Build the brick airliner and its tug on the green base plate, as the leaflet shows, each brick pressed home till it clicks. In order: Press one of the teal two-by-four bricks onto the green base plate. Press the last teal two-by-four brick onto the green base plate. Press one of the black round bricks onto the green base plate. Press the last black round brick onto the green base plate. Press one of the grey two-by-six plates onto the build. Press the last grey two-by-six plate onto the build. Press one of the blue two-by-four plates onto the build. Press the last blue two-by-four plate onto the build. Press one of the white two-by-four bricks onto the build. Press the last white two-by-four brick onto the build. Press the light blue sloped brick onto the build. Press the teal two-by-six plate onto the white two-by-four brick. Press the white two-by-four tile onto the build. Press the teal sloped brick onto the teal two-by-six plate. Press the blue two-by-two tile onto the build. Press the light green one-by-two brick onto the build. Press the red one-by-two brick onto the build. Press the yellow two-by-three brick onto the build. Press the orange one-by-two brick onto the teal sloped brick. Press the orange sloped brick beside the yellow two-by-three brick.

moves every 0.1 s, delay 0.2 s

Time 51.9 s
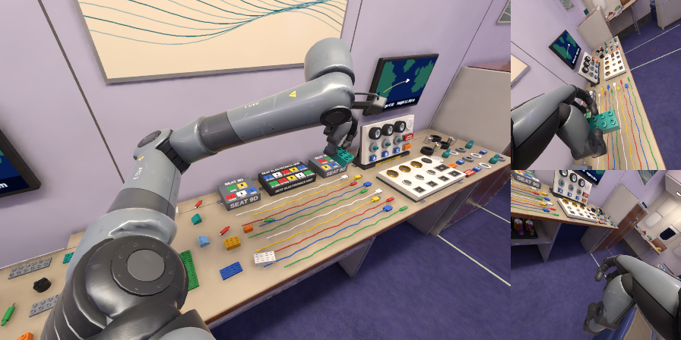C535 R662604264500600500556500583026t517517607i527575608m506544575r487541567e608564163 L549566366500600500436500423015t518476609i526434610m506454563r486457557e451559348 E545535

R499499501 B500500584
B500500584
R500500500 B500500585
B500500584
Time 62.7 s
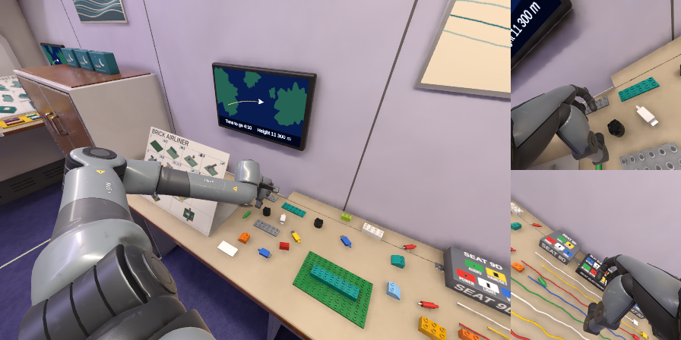C535 R662604264500600500556500583026t517517607i527575608m506544575r487541567e608564163 L505640400500600500465500406026t517483608i527425609m506456575r487460567e422561335 E545535

hold
L503513497
L506525495500501500500
L505527496
L502522499t500497500i500502500
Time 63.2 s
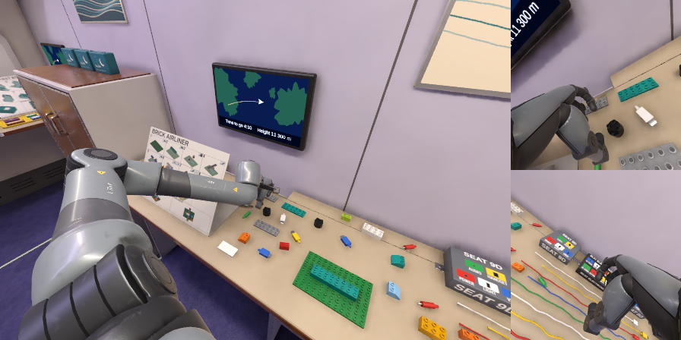C535 R662604264500600500556500583026t517517607i527575608m506544575r487541567e608564163 L506642400500600500465500406026t517483608i527425609m506456575r487460567e423563335 E545535

L500516499t500495500i500505500
L499510499t500495500
L500505500t500496500i500505500
Li500505500
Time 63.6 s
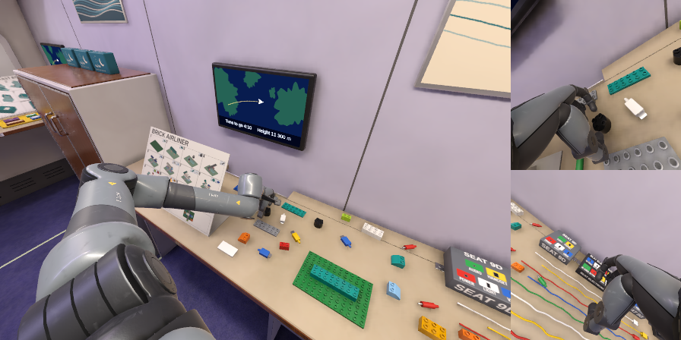C535 R662604264500600500556500583026t517517607i527575608m506544575r487541567e608564163 L508652399500600500464500407023t518481608i526427609m506456575r487460567e424571335 E545535

Lt500498500
Li500505500
Lt500499499i500503499
Lt501492497i500508496m500500497r500500498
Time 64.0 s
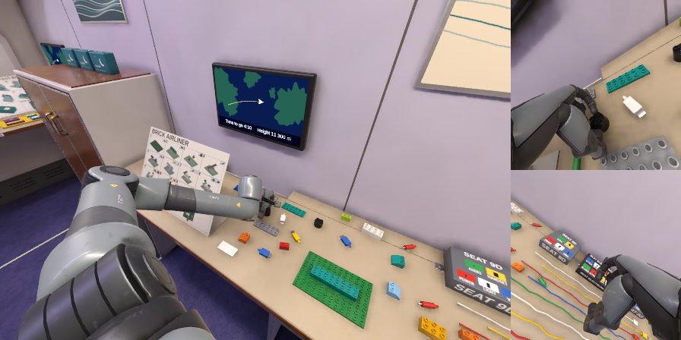C535 R662604264500600500556500583026t517517607i527575608m506544575r487541567e608564163 L508654399500600500464500407016t518477608i526433609m506456575r487460567e424572335 E545535

Lt502484494i499513492r500500497
Lt502483494i499515492m500500497
Lt502482493i498517492m500500497r500500497
Lm500500497r500500497
